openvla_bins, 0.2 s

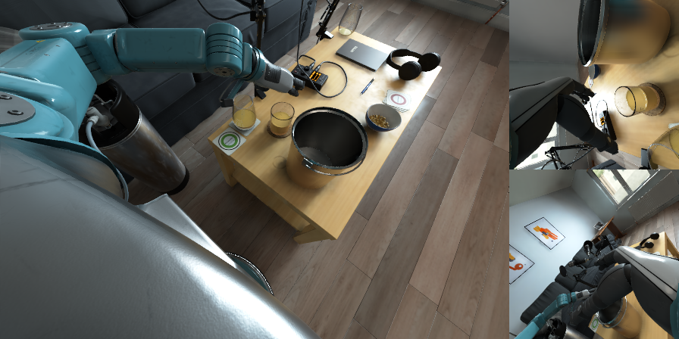R 344 -4 106, -90 -37 22, 43 -81 41, 96, tips 15 -12 123, 21 106 124, 4 106 125. L 65 -233 516, 11 -23 97, -99 -16 7, 96, tips 15 11 123, 21 -104 125, 4 -104 126. Camera 555, 0 -42 -91

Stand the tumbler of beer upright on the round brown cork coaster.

done
